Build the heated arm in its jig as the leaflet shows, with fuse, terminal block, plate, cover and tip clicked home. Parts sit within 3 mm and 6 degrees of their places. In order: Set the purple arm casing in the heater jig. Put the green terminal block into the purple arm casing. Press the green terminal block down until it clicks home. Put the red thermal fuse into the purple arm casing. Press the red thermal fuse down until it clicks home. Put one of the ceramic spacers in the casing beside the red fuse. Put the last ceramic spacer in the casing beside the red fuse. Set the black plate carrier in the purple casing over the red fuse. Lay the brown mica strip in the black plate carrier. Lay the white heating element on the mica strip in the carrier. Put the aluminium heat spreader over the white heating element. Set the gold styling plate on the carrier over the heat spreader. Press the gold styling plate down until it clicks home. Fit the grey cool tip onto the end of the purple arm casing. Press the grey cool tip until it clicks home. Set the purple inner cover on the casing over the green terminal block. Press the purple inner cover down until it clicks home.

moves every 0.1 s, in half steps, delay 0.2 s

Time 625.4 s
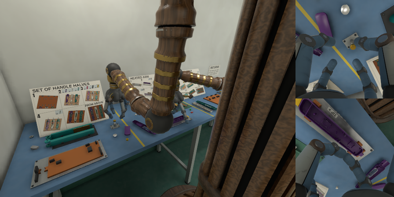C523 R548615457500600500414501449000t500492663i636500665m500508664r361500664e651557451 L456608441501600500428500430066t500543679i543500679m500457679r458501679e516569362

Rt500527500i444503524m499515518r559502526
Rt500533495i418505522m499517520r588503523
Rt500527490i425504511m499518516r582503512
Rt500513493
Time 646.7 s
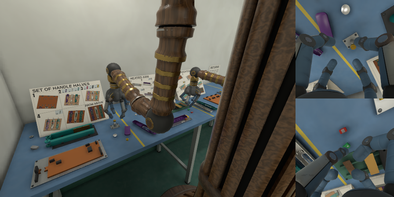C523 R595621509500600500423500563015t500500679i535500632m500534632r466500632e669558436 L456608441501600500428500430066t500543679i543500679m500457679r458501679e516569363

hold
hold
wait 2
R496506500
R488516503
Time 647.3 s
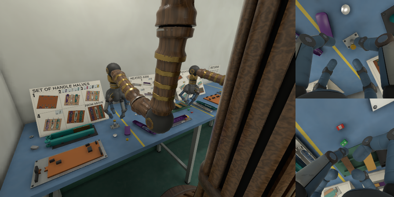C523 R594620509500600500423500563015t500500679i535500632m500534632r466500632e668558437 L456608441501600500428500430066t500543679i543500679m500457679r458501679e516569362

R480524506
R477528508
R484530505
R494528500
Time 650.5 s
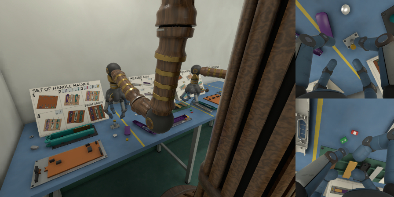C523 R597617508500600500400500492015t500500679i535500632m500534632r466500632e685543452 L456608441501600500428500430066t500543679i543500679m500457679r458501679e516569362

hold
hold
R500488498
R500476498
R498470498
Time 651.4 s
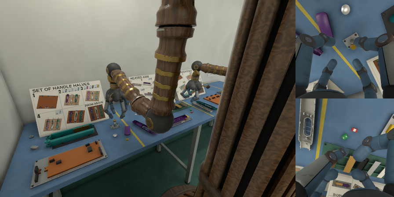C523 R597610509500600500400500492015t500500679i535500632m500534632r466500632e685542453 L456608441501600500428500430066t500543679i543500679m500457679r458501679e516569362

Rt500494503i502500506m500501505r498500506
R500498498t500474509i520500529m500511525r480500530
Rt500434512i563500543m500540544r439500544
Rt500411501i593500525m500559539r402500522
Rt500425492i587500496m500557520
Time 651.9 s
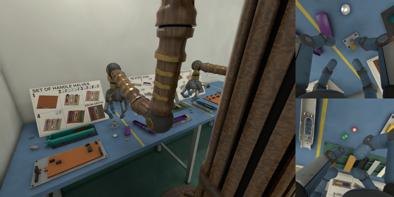C523 R597610509500600500400500492058t500470689i557500664m500547660r444499664e685542453 L456608441501600500428500430066t500543679i543500679m500457679r458501679e516569362

Rt500459490r452501485
Rt500481493i520500487r482501490
Ri507500494m500509499r492500494
Rt500495498r494500495
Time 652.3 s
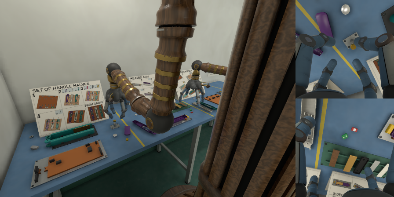C523 R597610509500600500400500492189t500395681i643500661m500603680r360500663e685542453 L456608441501600500428500430066t500543679i543500679m500457679r458501679e516569362

hold
hold
Lt500503501i505500502m500497501r494499502
Lt500519505i522500505m500481505r478499505
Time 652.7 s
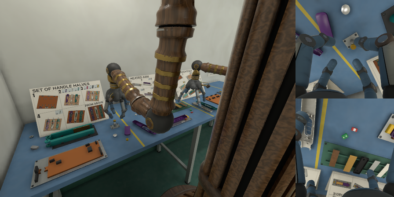C523 R597610509500600500400500492195t500390679i645500659m500610679r355500658e685542453 L456608441501600500428500430066t500543679i543500679m500457679r458501679e516569362

Lt500541505i558500503m500457505r441500503
Lt500553500i581500488m500443500r419500488
Lt500545495i569500480m500452495r431500480
Lt500527494i540500481r460500481
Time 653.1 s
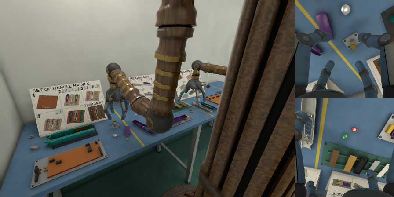C523 R597610509500600500400500492195t500390679i645500659m500610679r355500658e685542453 L456608441501600500428500430125t500573685i582500686m500428685r418500686e516569362

Li517500489r483500489
Lt500504499i514500489r486500489
Lt500501500
hold
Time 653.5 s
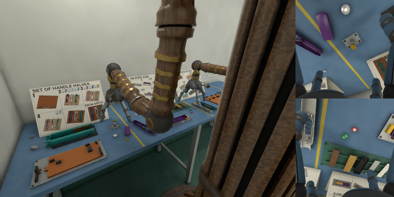C523 R597610509500600500400500492195t500390679i645500659m500610679r355500658e685542453 L456608441501600500428500430196t500609679i637500665m500391679r363500665e516569362

R500500496500504500500t500506500m500494500 Lt500491500m500505500
R502502496500510500500t500512500m500489500 Lt500487500m500511500
R502512494500514500500t500512500m500489500 Lt500489500m500511500
R503524492500514500500t500509499m500490499 Lt500492500m500511500
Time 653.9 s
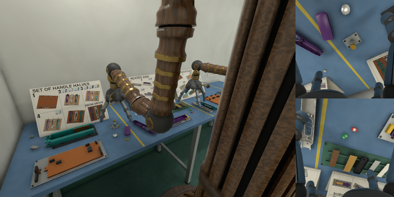C523 R597611509500600500400500494192t500394679i645500659m500606679r355500658e685543452 L456608441501600500428500430191t500604679i645500658m500394679r354500658e516569362

R503528492500510500500t500506500m500490500 Lt500495500m500511500
R504524496t500505500m500489500 Lt500496500m500511500
R502516496t500506500m500489500 Lt500495500m500511500
Rt500507500m500489500 Lt500493500m500511500
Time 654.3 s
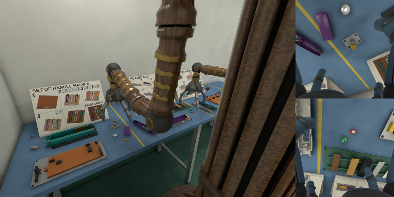C523 R598616508500600500400500503166t500406679i645500659m500592679r355500658e684545449 L456608441501600500428500430165t500593679i645500658m500409679r354500658e516569362

Rt500507500m500489500 Lt500492500m500511500
Rt500507500m500489500 Lt500492500m500511500
Rt500508500m500489500 Lt500492500m500511500
Rt500508500m500488500 Lt500492500m500511500
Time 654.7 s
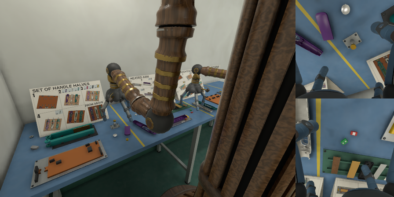C523 R598617507500600500400500503144t500415679i645500659m500578679r355500658e684545449 L456608441501600500428500430143t500585679i645500658m500422679r354500658e516569362

Rt500508500m500488500 Lt500492500m500512500
Rt500508500m500488500 Lt500492500m500512500
Rt500508500m500488500 Lt500492500m500512500
Rt500511500m500488500 Lt500490500m500513500
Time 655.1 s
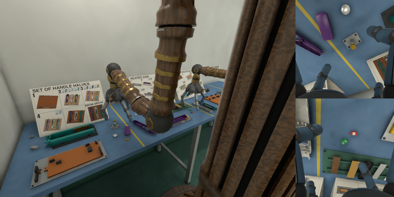C523 R598617507500600500400500503119t500425679i645500659m500564679r355500658e684545449 L456608441501600500428500430119t500575679i645500658m500436679r354500658e516569362

Rt500512500m500487500 Lt500488500m500513500
Rt500512500m500487495 Lt500488499m500513494
Rt500512500m500487490 Lt500487500m500513489
Rt500513500m500489488 Lt500487500m500511487
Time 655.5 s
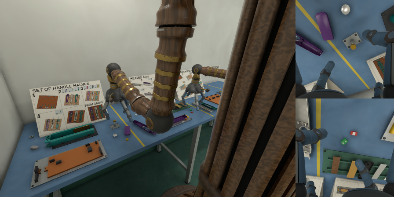C523 R598617507500600500400500503091t500439679i645500659m500549679r355500658e684545449 L456608441501600500428500430091t500561679i645500658m500451679r354500658e516569362

Rt500513496m500488488 Lt500488497m500511489
Rt500513491m500489493 Lt500487490m500511494
Rt500511489m500489497 Lt500489488m500511498
Rt500511488m500494499 Lt500488488m500511499
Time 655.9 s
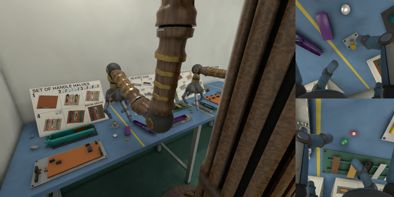C523 R598617507500600500400500503058t500455677i645500659m500533665r355500658e684545449 L456608441501600500428500430059t500545677i645500658m500467664r354500658e516569362

Rt500511492m500494499 Lt500489493m500506500
Rt500508496m500495500 Lm500506499
Rt500506499 Lt500495499
Rt500504500 Lt500496500
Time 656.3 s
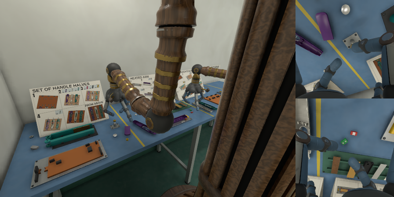C523 R598617507500600500400500503034t500470663i645500659m500524663r355500658e684545449 L456608441501600500428500430032t500530664i645500658m500478663r354500658e516569362

Rt500504500 Lt500496500m500501500
Rt500505500 Lt500495499
Rt500503498i500500499m500496497r501500500
Rt500501499i501500499m500499499r499500500 Lt500496497i498500502m500507496r502500502
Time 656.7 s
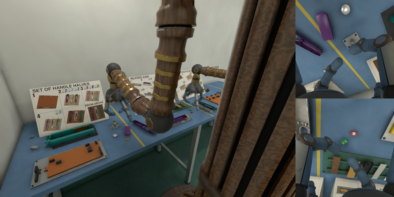C523 R598617507500600500400500503026t500476663i645500659m500521663r355500658e684545449 L456608441501600500428500430024t500524663i645500658m500481663r354500658e516569362

Rt500501500i502500498 Lt500497500i501500500m499500500r499500500
Ri503500497m500502501 Lt500497498i498500502m500506496r503500502
Ri504500496m500501501 Lt500501502i501500499m500497502r499500499
Lt500500502
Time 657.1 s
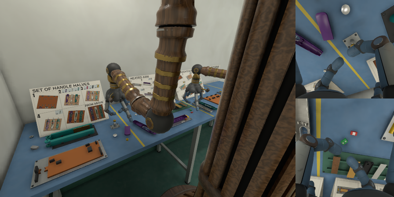C523 R598617507500600500400500503022t500478662i643500660m500520662r354500657e684545449 L456608441501600500428500430017t500520662i645500658m500484661r354500658e516569362

Lt500500502r497500497
Lm500498501r496500496
R500502498 Lr496500496
R500512498
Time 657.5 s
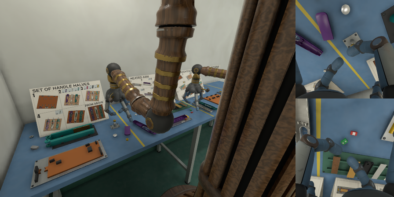C523 R598617507500600500400500503022t500479663i643500661m500521663r354500657e684545449 L456608441501600500428500430018t500519663i646500658m500482663r358500661e516569362

R500528498
R500546498
R500552500
R500548498502500500500
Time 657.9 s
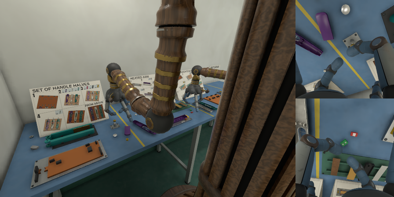C523 R598622507500600499400500503022t500479663i643500661m500521663r354500657e683546448 L456608441501600500428500430019t500519663i646500657m500481663r358500661e516569362

R500538498
R500524498
R500512498
hold
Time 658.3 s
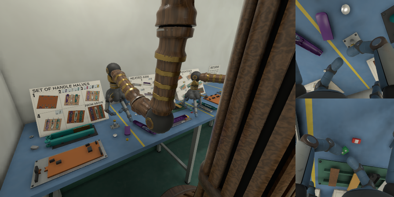C523 R598633508500600500400500503022t500479663i643500661m500521663r354500657e682548447 L456608441501600500428500430019t500519663i646500657m500481663r358500661e516569362

hold
hold
Rt500505500i503500497m500495500
hold
Rt500505500m500495500
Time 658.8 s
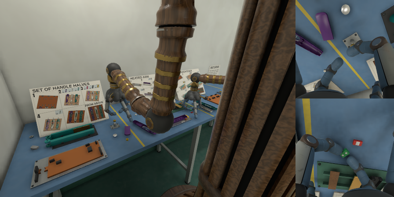C523 R598633508500600500400500503017t500482663i642500661m500519663r354500657e681548447 L456608441501600500428500430019t500519663i646500657m500481663r358500661e516569362

Rt500505500m500495500
Rt500505500m500495500
Rt500505500m500495500
Rt500501499m500497498r501500501
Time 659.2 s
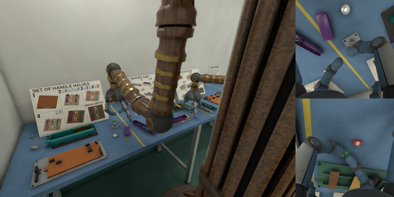C523 R598633508500600500400500503008t500486663i642500661m500514664r354500657e681548447 L456608441501600500428500430019t500519663i646500657m500481663r358500661e516569362

Rt500503497i501500499m500494495r505500505
Rt500503496i497500503r508500506
Rt500504497i495500504m500494496r508500506
Ri494500504r508500506
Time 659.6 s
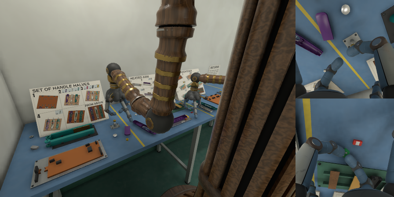C523 R598633508500600500400500503007t500486663i639500664m500513663r360500663e681548447 L456608441501600500428500430019t500519663i646500657m500481663r358500661e516569363

Ri495500504r508500506
Ri494500504r508500505
Rt500502499i498500502m500497498r502500501
Rt500501500i502500499m500499500r495500497
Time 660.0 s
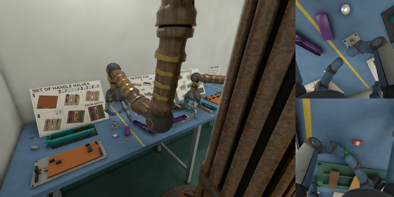C523 R598633508500600500400500503007t500486663i632500669m500513663r369500669e681548447 L456608441501600500428500430019t500519663i646500657m500481663r358500661e516569363

Rt500499500m500501500r494500496
Rt500498500i502500498m500502500
Rt500497500i502500498m500503500
Rt500496500i504500497m500504500
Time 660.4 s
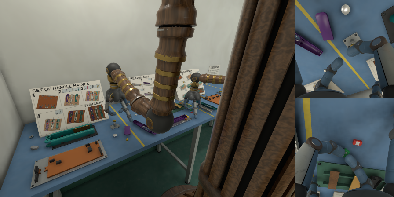C523 R598633508500600500400500503009t500486663i633500668m500514663r364500665e681548447 L456608441501600500428500430019t500519663i646500657m500481663r358500661e516569363

Rt500496500i510500493m500505500r496500497
Ri508500494m500503500r493500495
Ri506500495r493500494
Ri507500494r495500496
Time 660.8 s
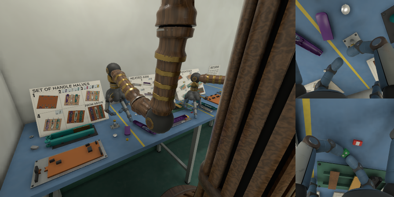C523 R598633508500600500400500503018t500481663i639500663m500519663r358500661e681548447 L456608441501600500428500430019t500519663i646500657m500481663r358500661e516569362

Rr497500497
R500500498
Ri503500497
hold
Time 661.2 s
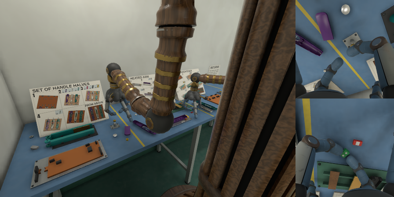C523 R598633508500600500400500503019t500481663i644500659m500519663r355500658e681548447 L456608441501600500428500430019t500519663i646500657m500481663r358500661e516569362

Ri502500498
Ri504500496
hold
Rt500505500i503500497m500495500
hold
Rt500505500m500495500
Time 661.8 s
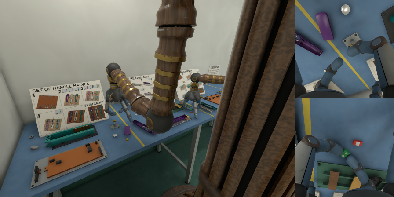C523 R598633508500600500400500503014t500483663i643500660m500517663r354500658e681548447 L456608441501600500428500430019t500519663i646500657m500481663r358500661e516569362

Rt500505500m500494500
Rt500501499m500499499
Rt500502497i502500498m500496496r503500503
Rt500503496i498500502m500495494r507500506
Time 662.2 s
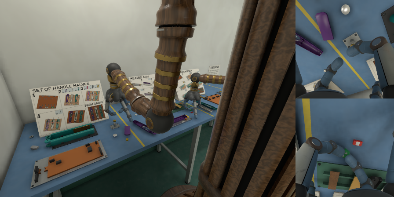C523 R598633508500600500400500503008t500486663i642500661m500514664r355500658e681548447 L456608441501600500428500430019t500519663i646500657m500481663r358500661e516569362

Rt500503498i495500504m500495497r508500506
R500500498i494500505r508500506
Ri494500504r508500506
Ri495500504r508500505
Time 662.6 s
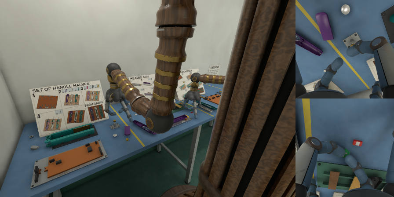C523 R598633508500600500400500503007t500486662i637500665m500513662r363500664e681548447 L456608441501600500428500430019t500519663i646500657m500481663r358500661e516569363

Ri496500503r508500505
Ri495500503r508500505
R500496498i499500501r507500504
R500490496
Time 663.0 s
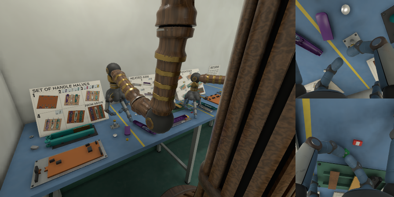C523 R598633508500600500400500503007t500486663i631500669m500513663r370500669e681548447 L456608441501600500428500430019t500519663i646500657m500481663r358500661e516569363

R500476496i498500501r507500504
R500454498i499500501r506500503
R498440496
R493438491500498500500i498500501
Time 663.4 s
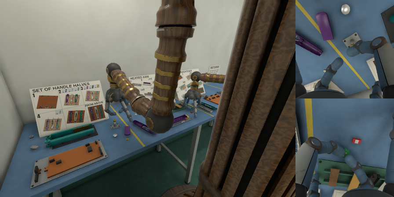C523 R598628507500600500400500503007t500486663i630500670m500513663r377500673e683547447 L456608441501600500428500430019t500519663i646500657m500481663r358500661e516569363

R480446478500494500500i500500499e495498508
R458458455500486500500e483504509
R439472437498480498500i497500501
R428484426500478498500i493500504
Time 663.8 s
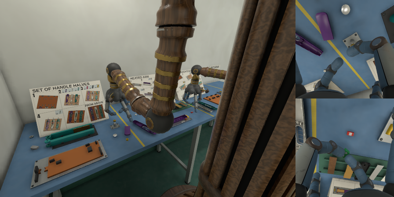C523 R593616502500600501400500497007t500486663i630500670m500513663r379500674e683546448 L456608441501600500428500430019t500519663i646500657m500481663r358500661e516569362

R423490422500476500500i492500505
R423494420500476500500
R423498418498476500500e448520508
R423500418498476500500e444522505
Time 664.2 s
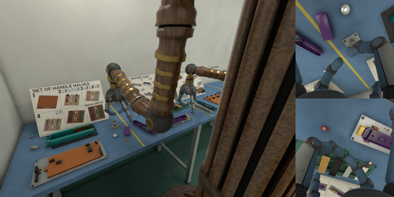C523 R577614486500600501402500480007t500486663i622500674m500513663r379500674e675548452 L456608441501600500428500430019t500519663i646500657m500481663r358500661e516569362

R423500420500476502500e440520507
R423500420500476502500e438518505
R425502422500476500500e434518501
R428506424500478500500e432518498
